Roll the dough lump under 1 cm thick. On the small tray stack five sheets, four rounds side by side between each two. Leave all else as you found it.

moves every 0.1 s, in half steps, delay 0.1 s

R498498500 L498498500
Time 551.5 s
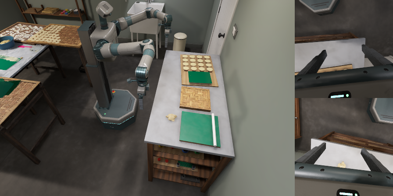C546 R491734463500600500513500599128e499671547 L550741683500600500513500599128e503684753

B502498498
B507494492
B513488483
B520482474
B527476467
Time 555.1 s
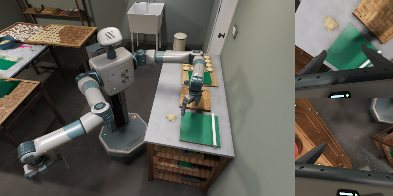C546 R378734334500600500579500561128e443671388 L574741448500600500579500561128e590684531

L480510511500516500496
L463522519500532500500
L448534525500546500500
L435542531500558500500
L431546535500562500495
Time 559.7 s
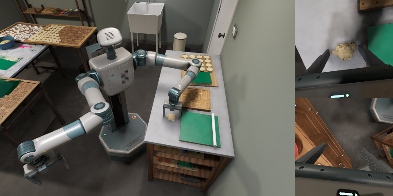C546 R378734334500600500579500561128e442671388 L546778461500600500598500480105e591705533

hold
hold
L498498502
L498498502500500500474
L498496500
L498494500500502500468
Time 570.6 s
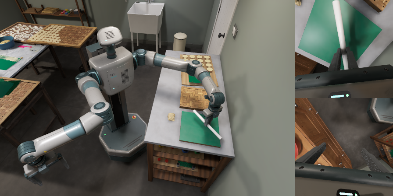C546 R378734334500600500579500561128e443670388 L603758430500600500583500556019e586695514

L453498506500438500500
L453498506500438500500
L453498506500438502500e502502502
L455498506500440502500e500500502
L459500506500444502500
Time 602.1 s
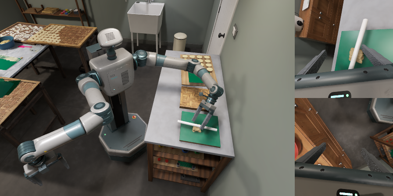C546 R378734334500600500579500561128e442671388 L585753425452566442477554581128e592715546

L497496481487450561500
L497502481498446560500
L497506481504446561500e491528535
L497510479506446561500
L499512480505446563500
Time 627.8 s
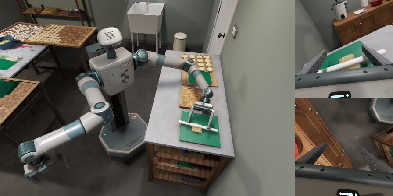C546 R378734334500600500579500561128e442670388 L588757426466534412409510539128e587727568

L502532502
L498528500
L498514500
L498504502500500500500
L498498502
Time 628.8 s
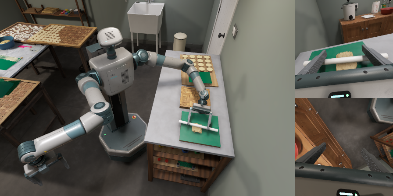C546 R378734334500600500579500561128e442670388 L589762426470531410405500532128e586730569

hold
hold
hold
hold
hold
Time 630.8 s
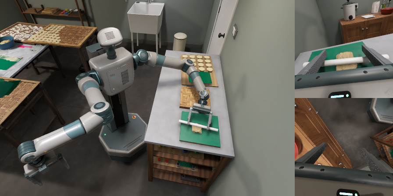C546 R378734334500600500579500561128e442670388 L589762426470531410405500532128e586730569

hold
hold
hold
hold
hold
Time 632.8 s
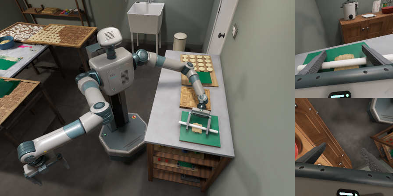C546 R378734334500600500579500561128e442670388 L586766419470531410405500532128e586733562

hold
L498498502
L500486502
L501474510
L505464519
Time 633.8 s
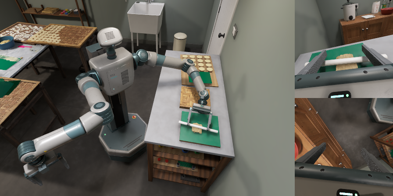C546 R378734334500600500579500561128e442670388 L588761426470531410405500532128e587729569

L501528506
L492526487
L485518464
L477522434
L470526411e504514414
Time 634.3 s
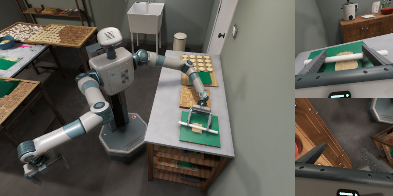C546 R378734334500600500579500561128e442670388 L587764422470530409405500532128e586732565

L470526411e502512413
L475524432
L489522476
L503518521
L521508568
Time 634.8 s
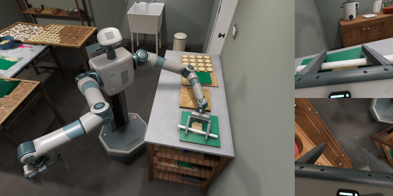C546 R378734333500600500579500561128e442670388 L583767410470531410405500532128e587734553

L529502597
L531500599
L523504582
L513508552
L506512527502500500500
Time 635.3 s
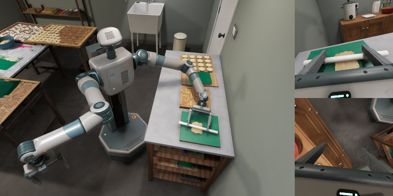C546 R378734334500600500579500561128e442670388 L589765426470530409405501531128e586732567

L500512512
hold
hold
hold
L493516489
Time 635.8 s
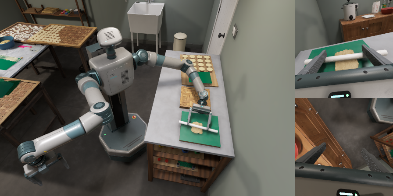C546 R378734334500600500579500561128e442670388 L589765427470530409405500531128e586732570

L488520470
L479522445
L472526423
L468528411
L467528406
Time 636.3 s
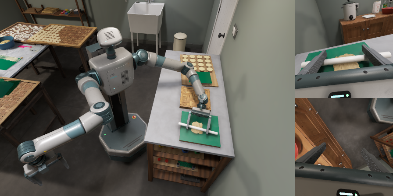C546 R378734334500600500579500561128e442670388 L585766416470530409405500531128e586734559

L473524421e499510419
L478520442
L488514468
hold
hold
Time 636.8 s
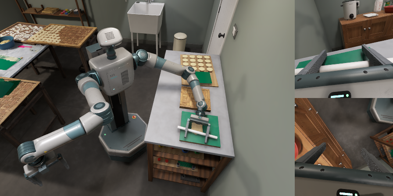C546 R378734333500600500579500561128e442670388 L581769404470531410405500531128e586735548

L498504502
hold
hold
hold
hold
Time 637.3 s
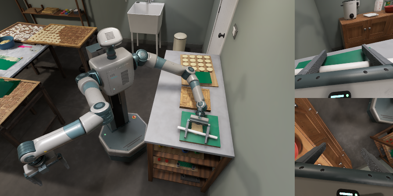C546 R378734334500600500579500561128e442670388 L581769404470531410405500531128e586735548

L504510517
L507514533
L518512561
L526506588
L533506608
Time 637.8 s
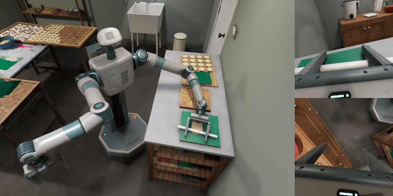C546 R377734334500600500579500561128e442670388 L583769409471531410405500531128e586735551

L535508612
L529512597
L522514574
L511520548
hold
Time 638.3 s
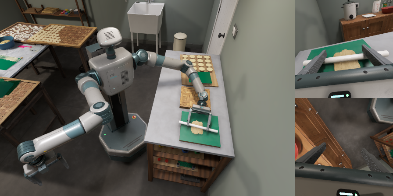C546 R377734334500600500579500561128e442670388 L589765428471530409405501531128e585733570

hold
hold
hold
hold
L493524491
L488526472
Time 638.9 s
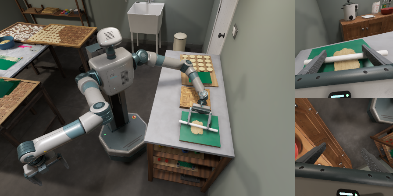C546 R378734334500600500579500561128e442670388 L590765429470529409405501531128e585733570

L479530447
L474532428e506508426
L469534415
L470534413
L472534425
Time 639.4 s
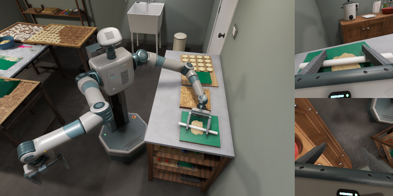C546 R378734334500600500579500561128e442670388 L585767415470530409405500531128e586735557

L479526445
L488508470
L495488491
L502472512
L508460529
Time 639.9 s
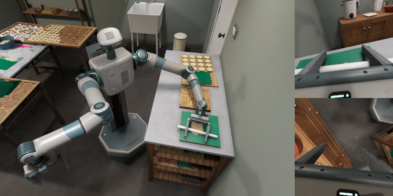C546 R378734333500600500579500561128e442670388 L582769406470532410405500531128e587734551

L513458548
L516466561
L516484559
L513500550
L508518531
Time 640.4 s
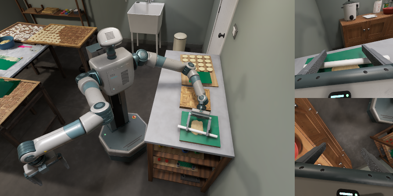C546 R378734334500600500579500561128e442670388 L585763415471531410405500531128e588730559

L502530512
L493528489
L488522470
L483522459
L484518455
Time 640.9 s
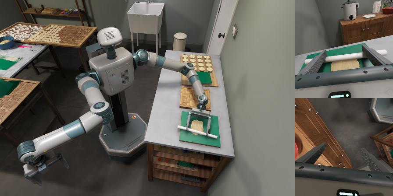C546 R378734334500600500579500561128e442670388 L585766417470530409405500531128e586733560

L488502468
L492484483
L495474489
L494470485
L487484474
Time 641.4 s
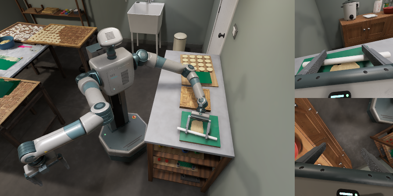C546 R378734333500600500579500561128e442670388 L584766410470531410405500531128e587733554

L485498466e502496460
L487516466
L490528472
L494544483
L497552495
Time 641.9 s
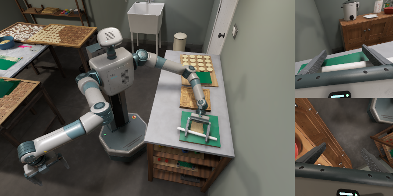C546 R378734334500600500579500561128e442670388 L581766404470531410405500531128e587732548

L502538512
L508520531
L518516561
L524510586
L530508605
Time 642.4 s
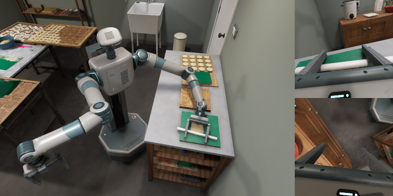C546 R377734334500600500579500561128e442670388 L582769407471531410405500531128e586735553

L531510609
L527514595
L518518571
L512522546
hold
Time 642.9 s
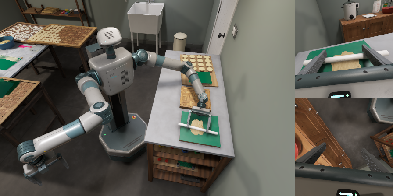C546 R377734334500600500579500561128e442670388 L588766424471530409405501531128e586734566

hold
hold
hold
hold
hold
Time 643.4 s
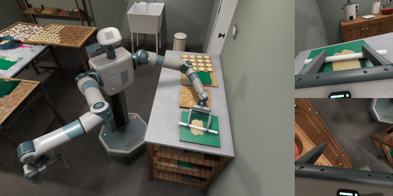C546 R377734334500600500579500561128e442670388 L589766426471528409405501531128e585734568

L491528491
L486526470
L476530440
L471534419e505508418
L467536406
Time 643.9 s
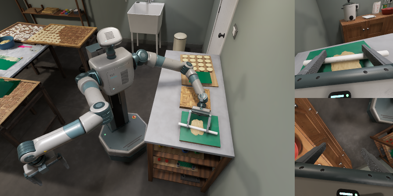C546 R378734334500600500579500561128e442670388 L587766421470529409405500531128e585735564

L465536404
L471532419
L478530442
L492528483
L505526523
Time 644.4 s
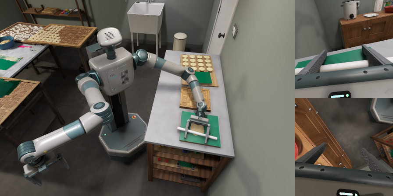C546 R378734333500600500579500561128e442670388 L581771402470531410405500531128e586736546

L517520563
L529514595
L534508616
L535512622
L531516607
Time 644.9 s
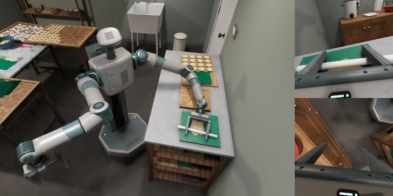C546 R377734334500600500579500561128e442670388 L584768412471531410405501531128e586735556

L523520584
L513526554
hold
hold
hold
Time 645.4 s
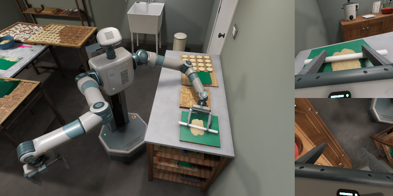C546 R377734334500600500579500561128e442671388 L589766427471529409405501531128e585734569

hold
L497510506
L496488499e511470493
L493480489
L489478476
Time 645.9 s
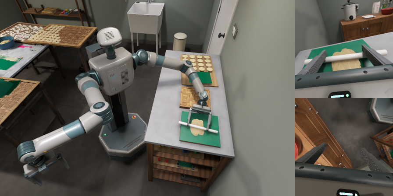C546 R378734334500600500579500561128e442671388 L589765427470529409405500531128e585733569

L483484461
L479500451
L481520451
L485534460
L489550476
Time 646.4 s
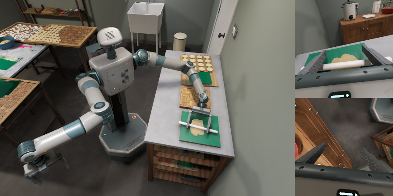C546 R378734334500600500579500561128e442670388 L586764419470531410405500531128e587732563

L495558491
L500544512
L507536535
L519530565
L526524590504500503500
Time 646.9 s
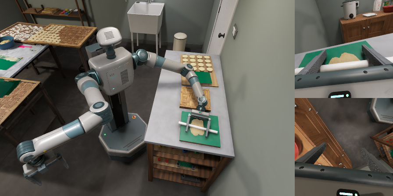C546 R377734334500600500579500561128e442670388 L586769418471531410405501531128e586735561

L531522609506500501500
L533520614508502499500
L529522599506502499500
L522526576506502499500
L511530550
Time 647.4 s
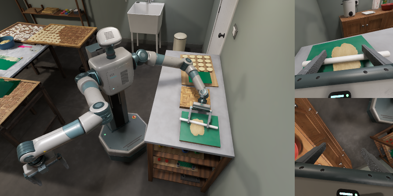C546 R377734334500600500579500561128e442670388 L592766436471534410405501531128e585730577

hold
hold
hold
hold
hold
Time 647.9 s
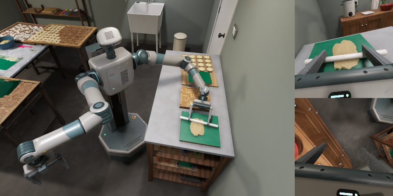C546 R377734334500600500579500561128e442670388 L593766440471533410405501531128e584729579

hold
hold
hold
hold
hold
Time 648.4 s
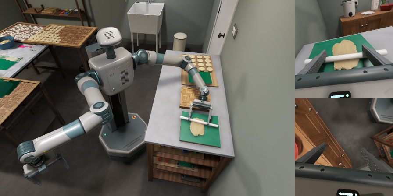C546 R377734334500600500579500561128e442670388 L593766440471533410405501531128e584729579

hold
hold
hold
hold
hold
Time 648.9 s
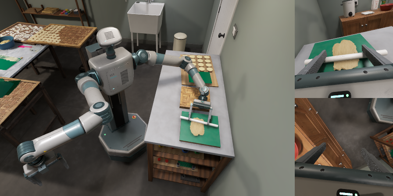C546 R377734334500600500579500561128e442670388 L593766440471533410405501531128e584729579

hold
hold
hold
hold
hold
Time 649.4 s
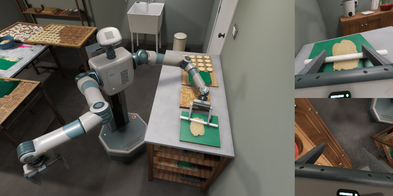C546 R377734334500600500579500561128e442670388 L593766440471533410405501531128e584729579

hold
hold
hold
hold
hold
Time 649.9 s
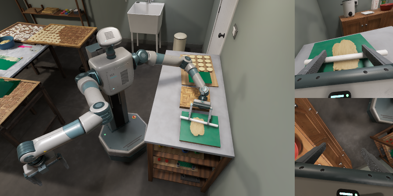C546 R377734334500600500579500561128e442670388 L593766440471533410405501531128e584729579

hold
hold
hold
hold
hold
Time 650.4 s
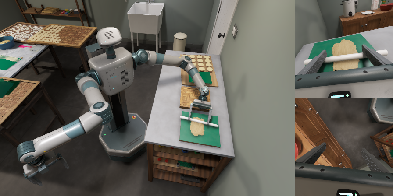C546 R377734334500600500579500561128e442670388 L593766440471533410405501531128e584729579

hold
hold
L495526495502500502500
L489522476497500504500e501516476
L479524447
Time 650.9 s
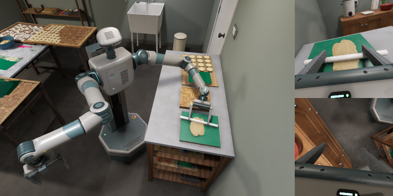C546 R377734334500600500579500561128e442670388 L593766439471533410405501531128e584730578

L472528423498500502500
L467532406
L465534404
L469532417
L478530440
